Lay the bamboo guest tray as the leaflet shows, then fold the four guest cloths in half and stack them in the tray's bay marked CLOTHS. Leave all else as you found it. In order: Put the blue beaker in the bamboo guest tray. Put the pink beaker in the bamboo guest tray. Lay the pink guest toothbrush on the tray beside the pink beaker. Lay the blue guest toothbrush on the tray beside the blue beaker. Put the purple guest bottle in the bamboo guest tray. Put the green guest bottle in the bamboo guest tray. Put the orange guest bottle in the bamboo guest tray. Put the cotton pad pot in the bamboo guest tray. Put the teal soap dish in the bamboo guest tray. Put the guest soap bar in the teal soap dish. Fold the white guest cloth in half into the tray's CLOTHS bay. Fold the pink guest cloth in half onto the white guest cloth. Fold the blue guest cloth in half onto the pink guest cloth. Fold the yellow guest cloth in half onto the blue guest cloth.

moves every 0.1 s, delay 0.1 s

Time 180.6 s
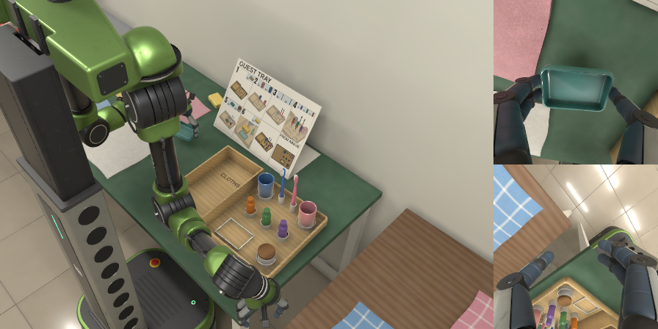C546 R506790393500600500401500485066t500458646i512541647m488541647e446759460 L439809599500600500581500442095t500557646i512444647m488444647e369759543

L512472470
L517476461
L521480453
L523484448
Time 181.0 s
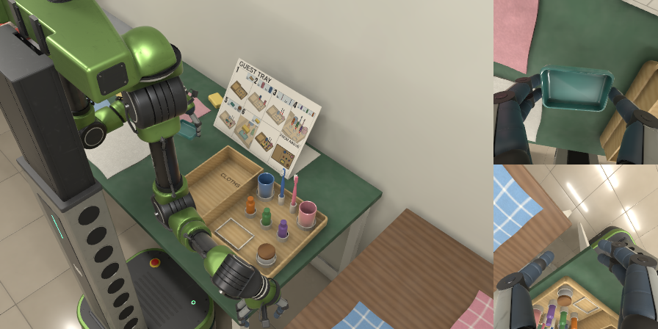C546 R506790392500600500401500485066t500458646i512541647m488541647e446759460 L444800587500600500582501442095t500557646i512444647m488444647e366759541

L524486445500501499500
L524490443499502499500
L524493442499502499500
L525496441499502499500
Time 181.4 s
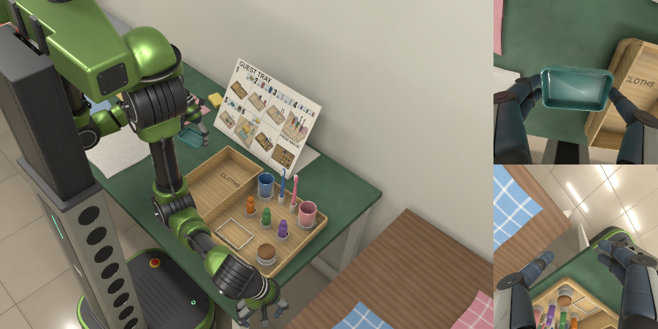C546 R506790392500600500401500485066t500458646i512541647m488541647e446759460 L451797571500600501581501441095t500557646i512444647m488444647e363759540

L525498441499503499500
L525499441499503499500
L525499441499503499500
L525500441499503500500
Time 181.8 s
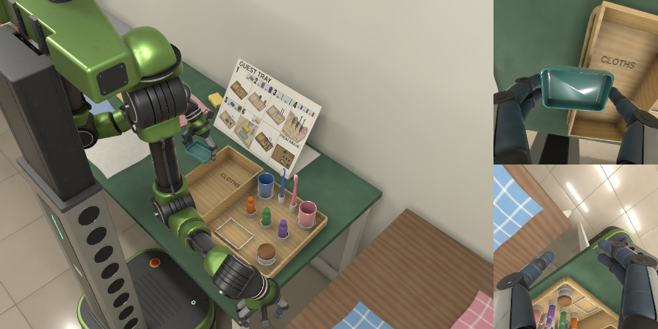C546 R506790392500600500401500485066t500458646i512541647m488541647e446759460 L460796550500600500579500439095t500557646i512444647m488444647e364759542

L526500441500503500500
L526499440500503499500
L526499440499503499500
L525499440499503499500
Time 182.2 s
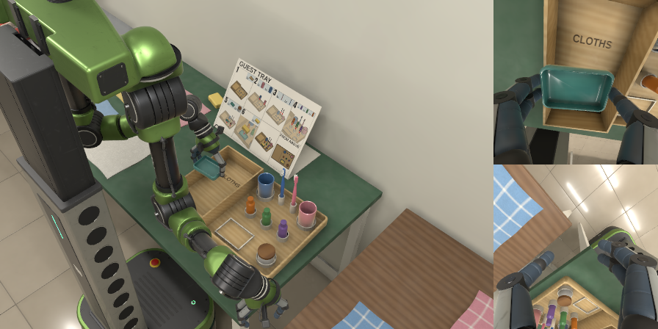C546 R506790392500600500401500485066t500458646i512541647m488541647e446759460 L468797530500600501577501436095t500557646i512444647m488444647e371759543

L525499441499503499500
L525499441499503499500
L525499441499503500500
L525499441499503500500
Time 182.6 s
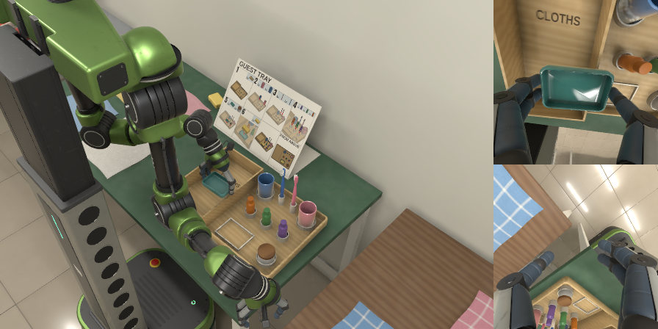C546 R506790392500600500401500485066t500458646i512541647m488541647e446759460 L477797511500600500575500433095t500557646i512444647m488444647e381759541

L525500442
L523504445499502499500
L520509450500502499500
L516516458500502499500
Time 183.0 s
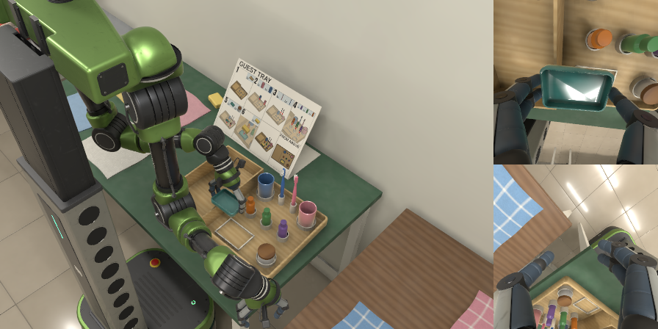C546 R506790392500600500401500485066t500458646i512541647m488541647e446759461 L485798493500600500573501432095t500557646i512444647m488444647e392756535

L512521467
L507525478
L504526487
L501526494
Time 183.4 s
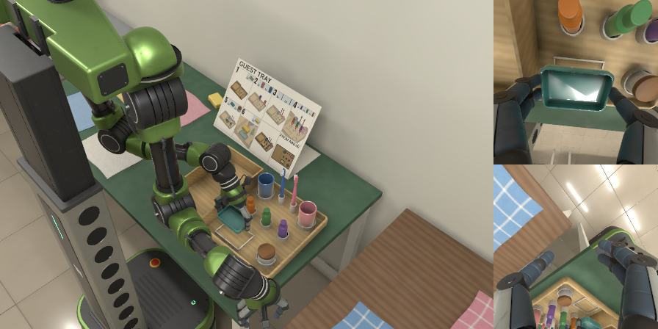C546 R506790392500600500401500485066t500458646i512541647m488541647e446759461 L488806484500600501572501431095t500557646i512444647m488444647e397754531

L500525497
L499521499
L499517500
L499513500
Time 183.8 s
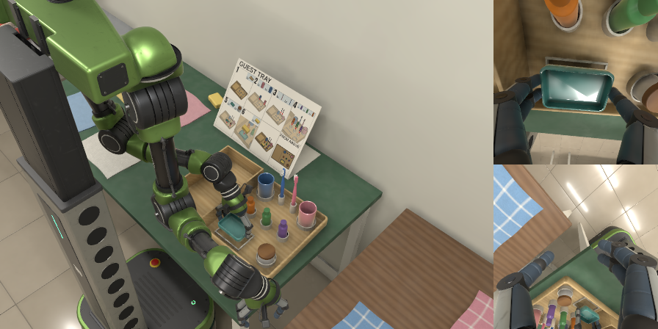C546 R506790392500600500401500485066t500458646i512541647m488541647e446759461 L488813483500600501572500431095t500557646i512444647m488444647e397754531

L498509500
hold
hold
hold
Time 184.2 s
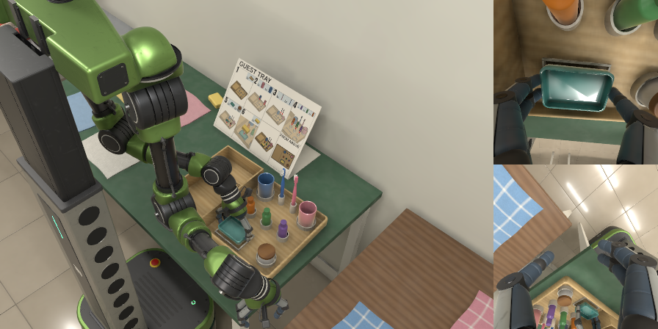C546 R506790392500600500401500485066t500458646i512541647m488541647e446759461 L488816483500600500572500431095t500557646i512444647m488444647e397754531

hold
L499500501
L499502501
L499503501
L499504501
L499504501
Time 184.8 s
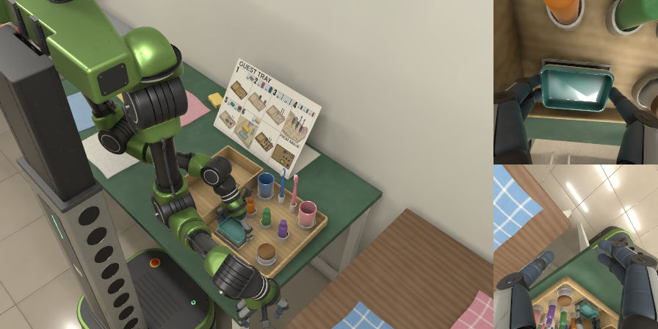C546 R506790392500600500401500485066t500458646i512541647m488541647e446759461 L488817483500600500572500431095t500557646i512444647m488444647e397754531

L499505500
L499505500
L499504500
L499504500
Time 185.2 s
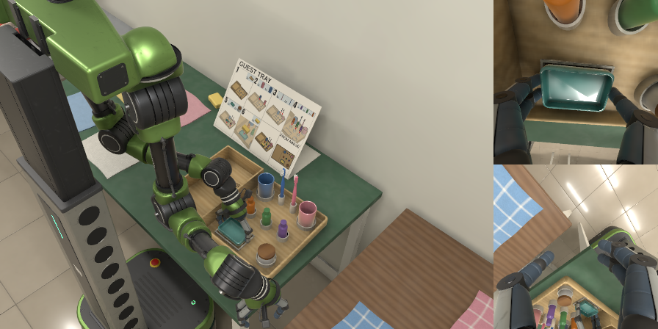C546 R506790392500600500401500485066t500458646i512541647m488541647e446759461 L488819483500600500572500431095t500557646i512444647m488444647e397754531

L499504500
L499505500
L499505501
L499499500
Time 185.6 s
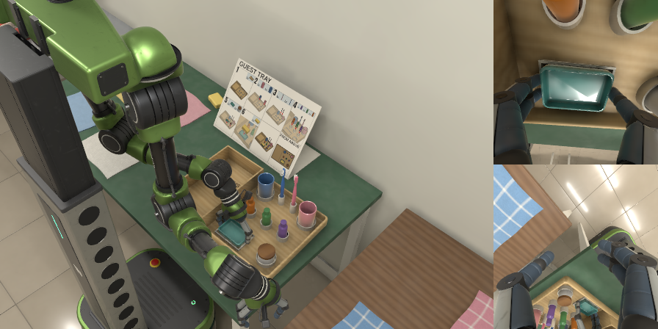C546 R506790392500600500401500485066t500458646i512541647m488541647e446759461 L488820483500600501572500431095t500557646i512444647m488444647e397754530

hold
hold
hold
hold
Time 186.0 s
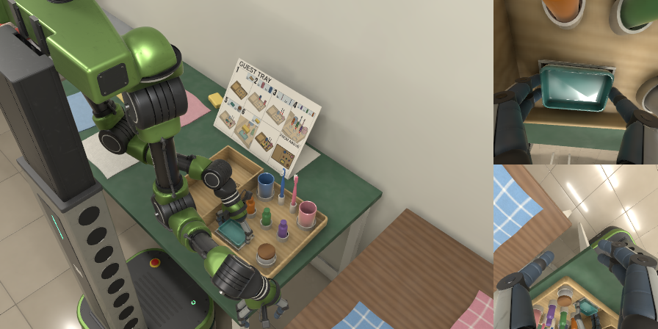C546 R506790392500600500401500485066t500458646i512541647m488541647e446759461 L488820483500600501572500431095t500557646i512444647m488444647e397754530

hold
Lt500491501i500507501m500508501
Lt500497500i500502500m500503500
L499499501t500501500i500499500m500499500
Lt500502500i500498500m500498500
Lt500503500i500497500m500497500
Lt500504500i500496500m500496500
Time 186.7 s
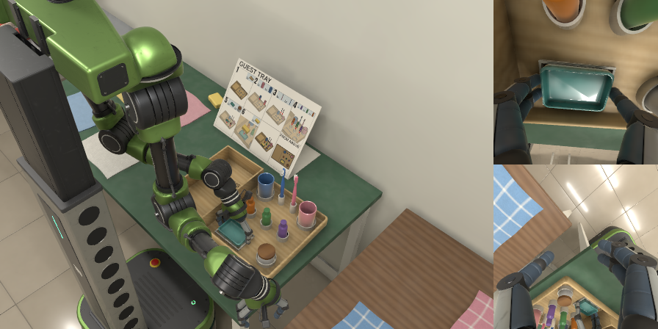C546 R506790392500600500401500485066t500458646i512541647m488541647e446759461 L488820483500600500572500431100t500559645i512442647m488442647e397754531

Lt500505500i500495500m500495500
hold
hold
hold
hold
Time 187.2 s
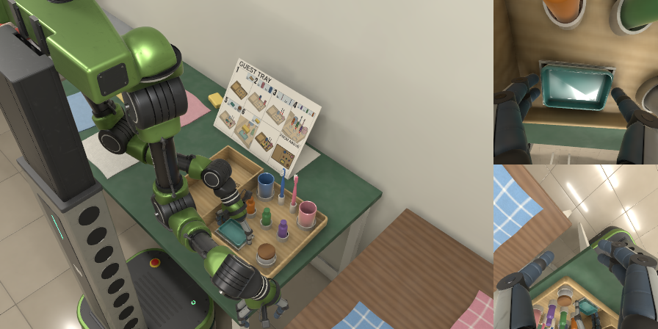C546 R506790392500600500401500485066t500458646i512541647m488541647e446759461 L488820483500600500572500431110t500564645i512438647m488437647e397754531

hold
L499497500
L499493500
L499486500
L499480500
L499472501
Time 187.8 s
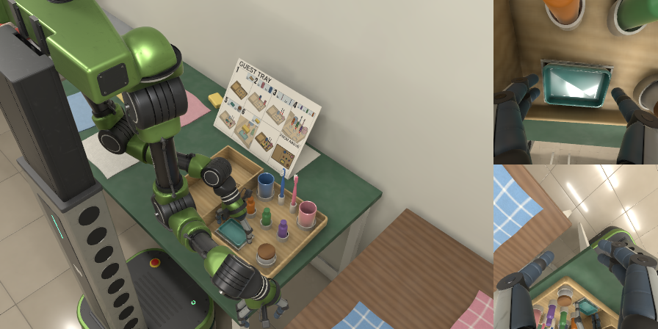C546 R506790392500600500401500485066t500458646i512541647m488541647e446759461 L488816483501600500572500431110t500564645i512438647m488437647e397754531

L498466502
L496465507500499500500
L493467514500497500500t500499500
L489473525500495500500t500495501i500503501m500503501
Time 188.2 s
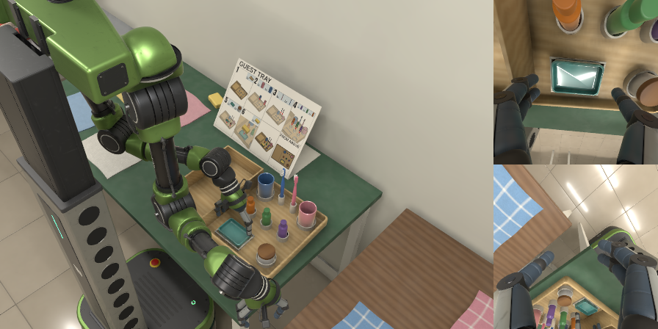C546 R506790392500600500401500485066t500458646i512541647m488541647e446759461 L488805485501600500573500431110t500564645i512438647m488437647e395755532

L486478535500492500500t500497500i500502500m500502500
L483485545500490500500t500497500i500502500m500502500
L480490553500489501500
L477493557500488501500t500498500i500501500m500501500
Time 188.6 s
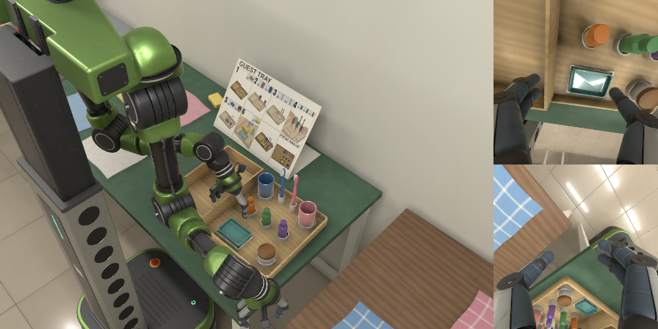C546 R506790392500600500401500485066t500458646i512541647m488541647e446759461 L483800498501600500579499439103t500560646i512440647m488440647e388757537

L477494559500488500500t500494501i500504501m500504501
L476495560501487500500t500499500i500499500m500499500
L477495560501487500500t500496500i500502500m500502500
L476495560501487500500t500501499i500501499m500501499
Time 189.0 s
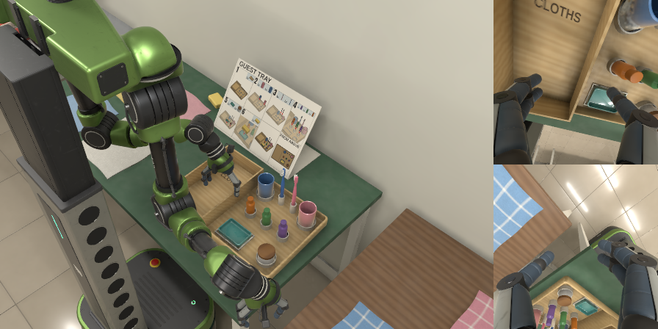C546 R506790392500600500401500485066t500458646i512541647m488541647e446759460 L476798518501600500587499451099t500557646i512441647m488441647e377759542

L476494560500487500500t500499500i500500499m500500499
L476495560500487500500t500494500i500503500m500504500
L476495560501487501500t500499500i500500499m500500499
L477495560501487501500t500496500i500504500m500503500
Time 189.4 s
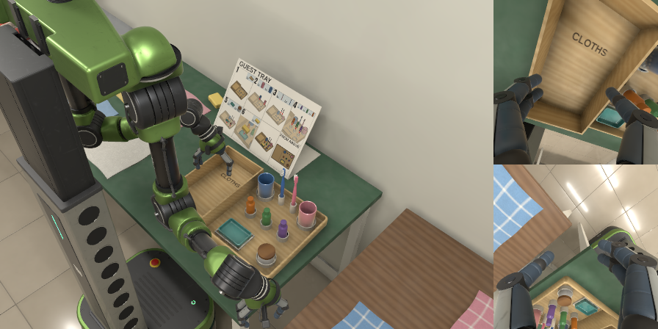C546 R506790392500600500401500485066t500458646i512541647m488541647e446759460 L469796537501600499593499464092t500553646i512444647m488444647e368759543

L477495561501487500500t500501500m500503500
L478496561501487500500t500498500m500502500
L480497562501487500500t500494500i500504501m500505501
L482498562501487501500t500499500i500501500m500501500
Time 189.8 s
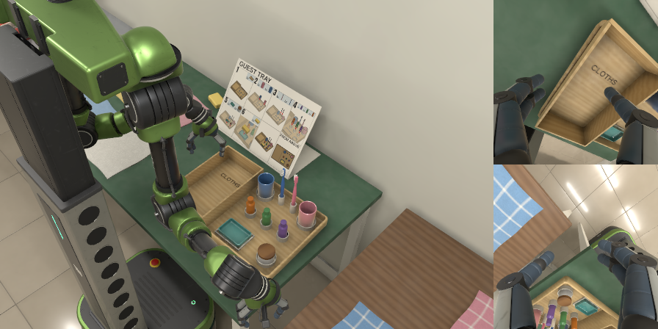C546 R506790392500600500401500485066t500458646i512541647m488541647e446759460 L462795557501600499598499478088t500551646i512446647m488446647e363759542

L485499563501486500500t500496500i500505500m500505500
L487500563501486500500t500502500i500502500m500502500
L488501563501486500500t500501500i500502500m500502500
L488502564501487500500
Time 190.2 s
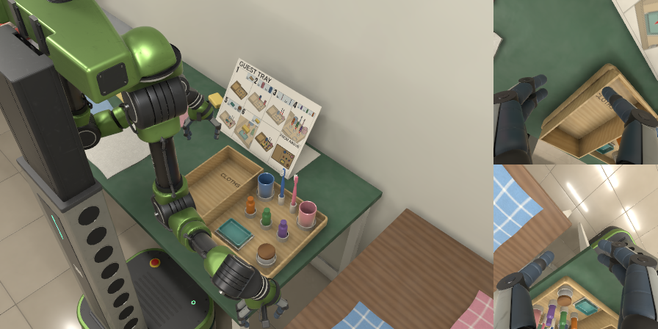C546 R506790392500600500401500485066t500458646i512541647m488541647e446759460 L459795575501600500600499492083t500550646i512450647m488450647e364759541

L488502564501487500500i500499500
L489501564501486500500t500496500i500502500m500503500
L489502563501486501500t500498500i500503500
L489501563501486501500t500497500
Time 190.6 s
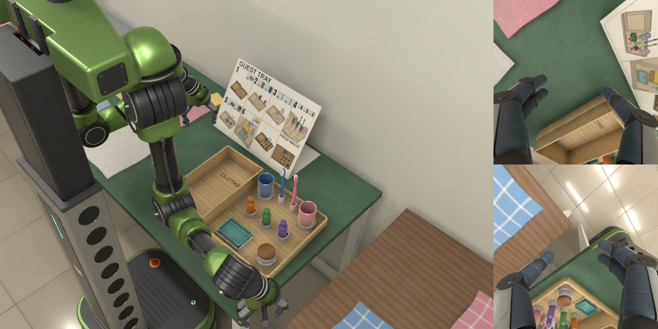C546 R506790392500600500401500485066t500458646i512541647m488541647e446759460 L455796599501600500600499509080t500548646i512451647m488452647e371759545

L488501564501487500500t500499500i500502500m500502500
L488501564501486500500t500498500m500502500
L488502563501486500500t500494500i500504500m500505500
L490502563500486500500t500499500i500501500m500501500
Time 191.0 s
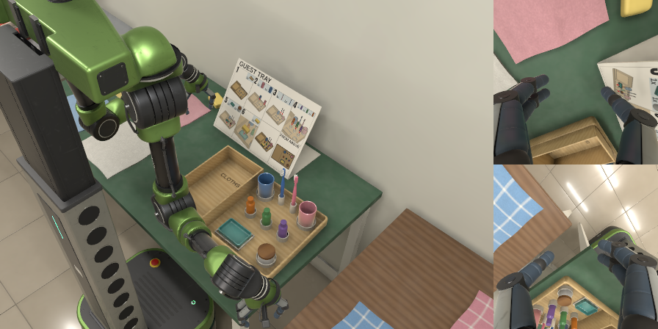C546 R506790393500600500401500485066t500458646i512541647m488541647e446759460 L452796619500600500597500525075t500546646i512453647m488454647e377758553

L493502562500487500500t500495500i500505500m500504500
L499502559501488500500t500502500i500501500m500499500
L507504556501489500500
L517506552501490500500
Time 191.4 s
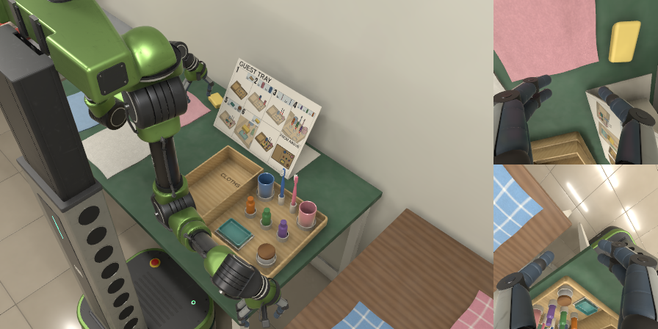C546 R506790393500600500401500485066t500458646i512541647m488541647e446759460 L451797637500600499593500536071t500544646i512456647m488456647e382757561

L526508548501491500500
L531511542501492500500
L533513535501493500500
L529516527501495500500
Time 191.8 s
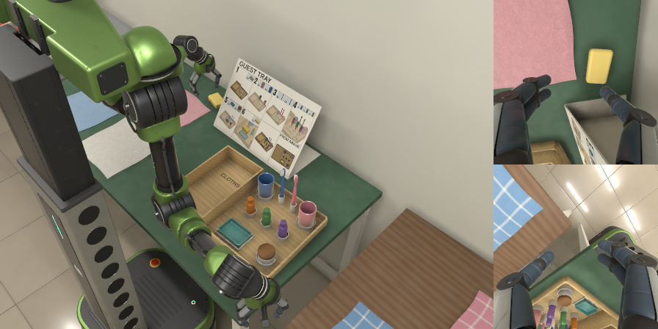C546 R506790393500600500401500485066t500458646i512541647m488541647e446759460 L460801652500600499589500546074t500546646i512456647m488455647e391751574

L523517520501496500500
L515518512
L508516507
L503513503
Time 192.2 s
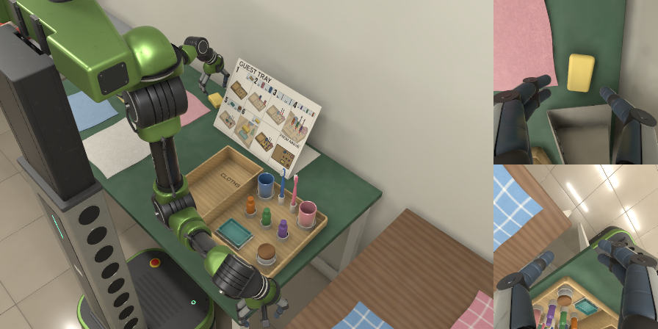C546 R506790393500600500401500485066t500458646i512541647m488541647e446759460 L467807659499600500587501550074t500546646i512456647m488455647e399745582

L501509501
hold
hold
hold
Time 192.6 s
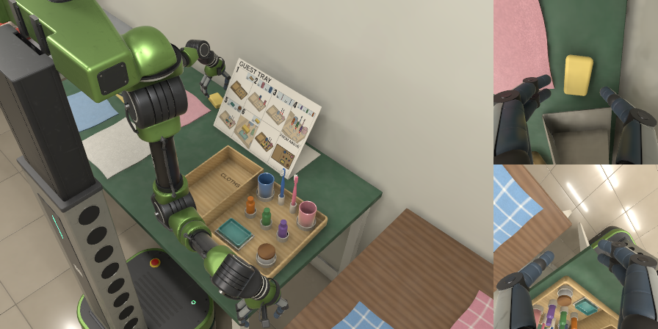C546 R506790393500600500401500485066t500458646i512541647m488541647e446759460 L468809659500600500587500550074t500546646i512456647m488455647e400745583

hold
L499501500
L499503500
L499506500t500496500i500503500m500503500
L499509501t500499500i500501500m500502500
L499513501500501499500t500497500i500503500m500503500
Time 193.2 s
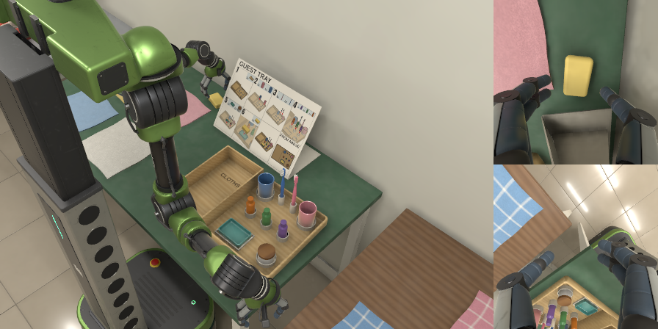C546 R506790393500600500401500485066t500458646i512541647m488541647e446759460 L468810660500600500587500550073t500545646i512456647m488455647e400745583

L499516501t500500499i500501500m500501500
L499518501
L499519501500501500500t500499500i500501500m500501500
L499517501t500499500i500500499
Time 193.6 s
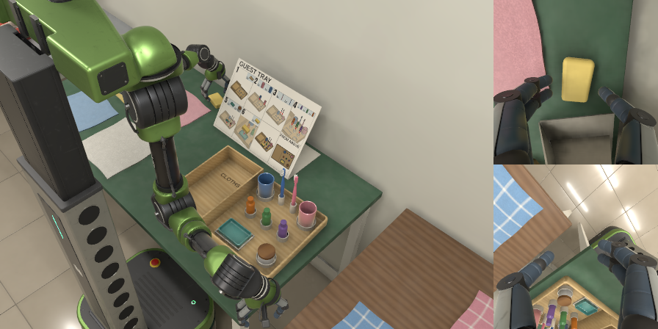C546 R506790393500600500401500485066t500458646i512541647m488541647e446759460 L468816660500600500587500549069t500544645i512458647m488457647e400744585

L500515500500501500500
L500511500
L499507500
Lt500501500i500500501
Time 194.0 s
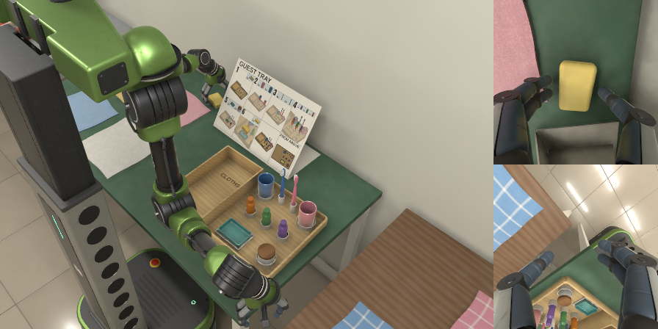C546 R506790393500600500401500485066t500458646i512541647m488541647e446759460 L468821660500600500588500548068t500543645i512458646m488458647e401743586

L499501500
hold
hold
hold
Lt500495500i500505500m500505500
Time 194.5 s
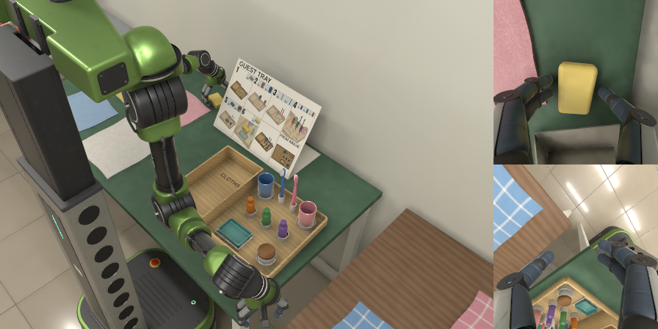C546 R506790393500600500401500485066t500458646i512541647m488541647e446759460 L468822660500600500588500548069t500543645i512458647m488458647e402742586

hold
Lt500495500i500505500m500505500
Lt500495500i500505500m500505500
Lt500495500i500505500m500505500
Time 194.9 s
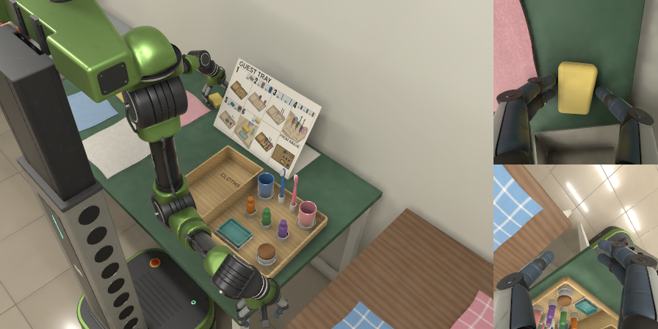C546 R506790393500600500401500485066t500458646i512541647m488541647e446759460 L468822660500600500588500548058t500538645i512463647m488463647e402742586

Lt500495500i500505500m500505500
Lt500495500i500505500m500505500
Lt500495500i500506500m500505500
Lt500498500i500502500m500502500
Lt500493499i500505499m500505499
Lt500488497i500509498m500509498
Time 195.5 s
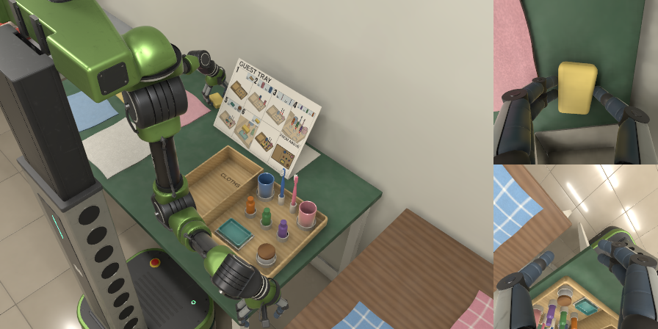C546 R506790393500600500401500485066t500458646i512541647m488541647e446759460 L468822660500600500588500548048t500533645i512468647m488468647e402742586

Lt500486496i500511497m500511497
Lt500486497i500512498m500511498
hold
Li500512497
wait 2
L499497499
L498494499
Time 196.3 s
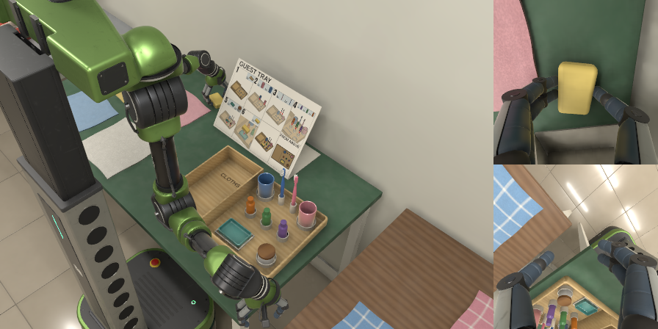C546 R506790393500600500401500485066t500458646i512541647m488541647e446759460 L468822660500600500588500548047t500532645i512469647m488468647e402742586

L497488498500501500500
L496483496
L493478491500503500500
L489475484500506500500
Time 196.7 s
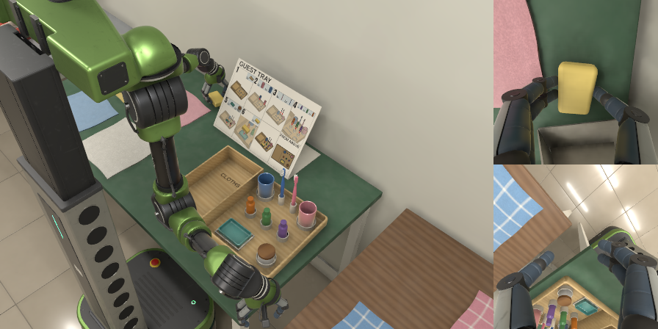C546 R506789393500600500401500485066t500458646i512541647m488541647e446759460 L467817659500600500588500547047t500532645i512469647m488468647e400744584

L482474475500509500500
L477473467500513500500
L473474459500516500500
L471476453500518500500
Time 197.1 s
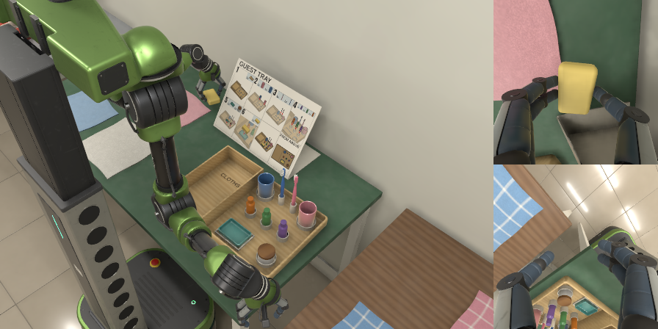C546 R506790393500600500401500485066t500458646i512541647m488541647e446759460 L461809650500600501594500535047t500532645i512469647m488468647e392751574

L473479449500520500500
L478482448499521500500
L486485447499522500500
L493488446499523500500
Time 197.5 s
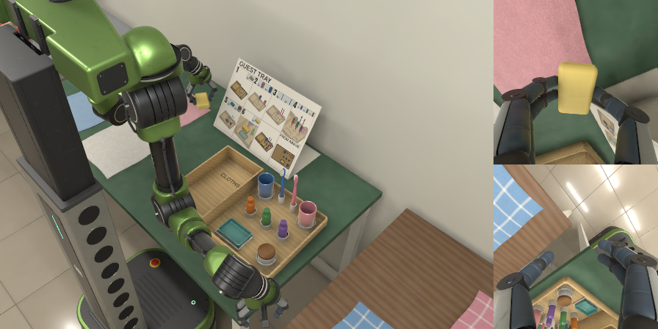C546 R506789392500600500401500485066t500458646i512541647m488541647e446759460 L453803634501600501599499513047t500532645i512469647m488468647e383756562

L500492445499523500500
L506494445499524500500
L509495445499524500500
L511495446500524500500
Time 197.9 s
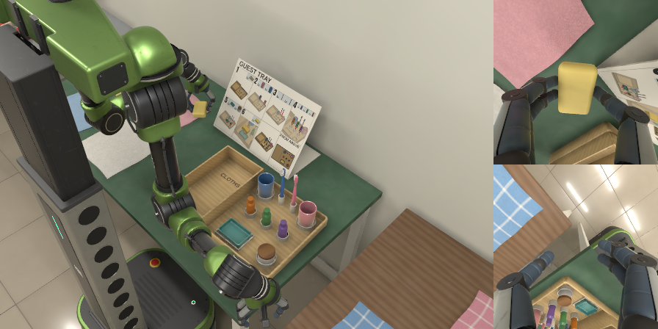C546 R506790393500600500401500485066t500458646i512541647m488541647e446759460 L454801616500600501599500487047t500532645i512469647m488468647e379758555

L511496445500524500500
L511495445499524500500
L510496445499524500500
L510495446499524500500
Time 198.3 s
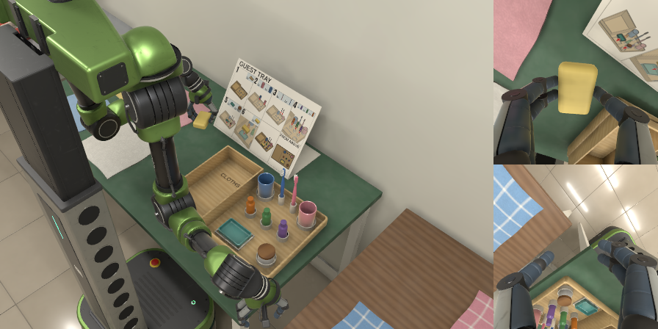C546 R506790393500600500401500485066t500458646i512541647m488541647e446759460 L458799598500600501592500461047t500532645i512469647m488468647e376759550

L510496446499524500500
L510495446499523500500
L511495445499523500500
L511495445499524500500
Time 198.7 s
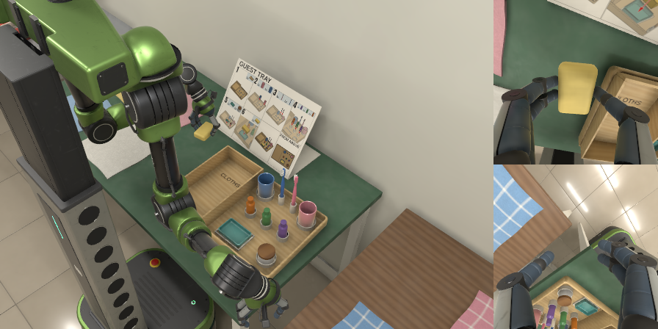C546 R506790392500600500401500485066t500458646i512541647m488541647e446759460 L461798580500600501578500438047t500532645i512469647m488468647e375759547

L511496445499524500500
L511497446499524500500
L512497446499523500500
L513498446499523499500
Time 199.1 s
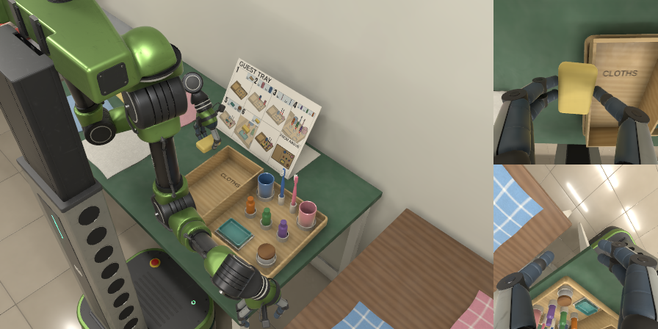C546 R506790392500600500401500485066t500458646i512541647m488541647e446759460 L465797563500600500559500419047t500532645i512469647m488468647e376759546

L513498446499524499500
L514499447500524500500
L514499447500524500500
L514499447499524500500
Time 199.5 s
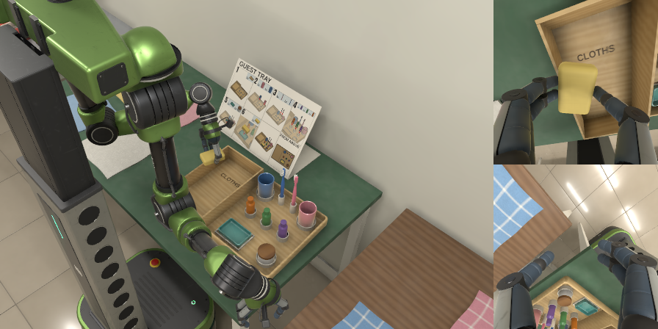C546 R506790392500600500401500485066t500458646i512541647m488541647e446759460 L470797545500600501535501406047t500532645i512469647m488468647e381759546

L514499447499523500500
L514499446499523500500
L514499446499524500500
L514499446499524499500
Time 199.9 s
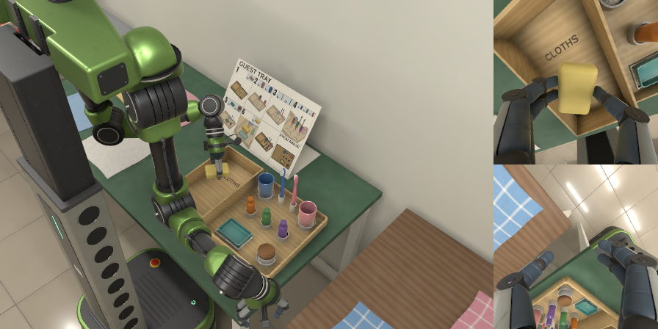C546 R506790392500600500401500485066t500458646i512541647m488541647e446759460 L475797527500600500509500400047t500532645i512469647m488468647e388757544

L514499447499524500500
L514499447499524500500
L514499448499523500500
L513500449499523499500
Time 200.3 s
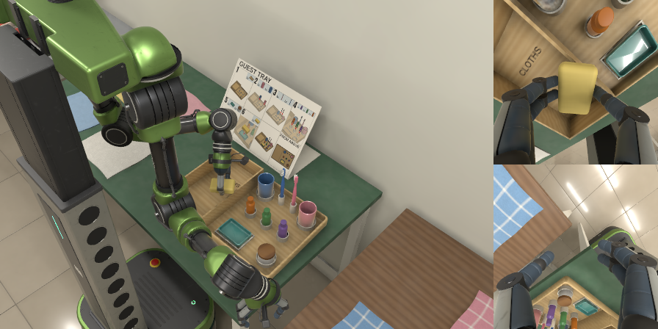C546 R506790392500600500401500485066t500458646i512541647m488541647e446759460 L479797512500600500485500401047t500532645i512469647m488468647e396755541

L513501453500523499500
L512503457500524500500
L512505462500524500500
L511507466499523500500
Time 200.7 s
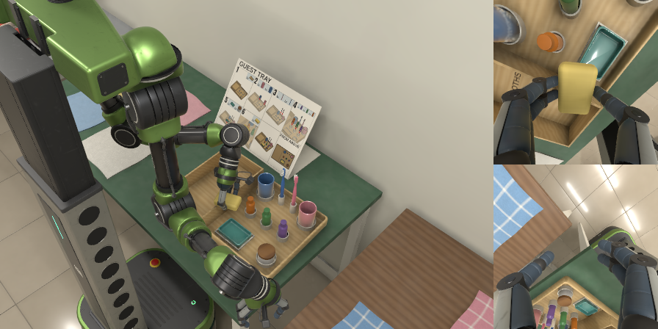C546 R506790392500600500401500485066t500458646i512541647m488541647e446759461 L484798495500600500457500410047t500532645i512469647m488468647e408750533

L509509470499522500500
L508511474499520500500
L507513479500517500500
L505515483500514499500
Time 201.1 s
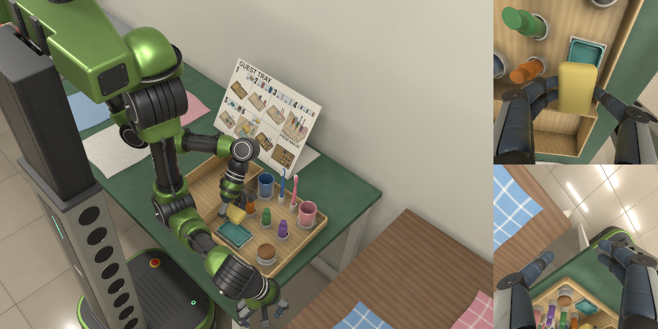C546 R506790392500600500401500485066t500458646i512541647m488541647e446759461 L487802486499600500437500422047t500532645i512469647m488468647e416745528

L503518489500509499500
L501520493500506499500
L500519497
L499517499
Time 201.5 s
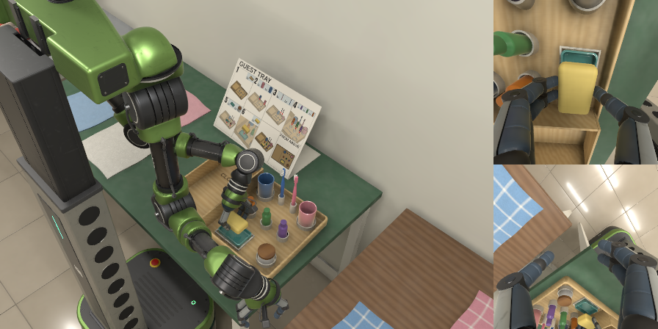C546 R506790392500600500401500485066t500458646i512541647m488541647e446759461 L488809483500600500431500428047t500532645i512469647m488468647e420742525

L499512500
L499508500
L499504500
hold
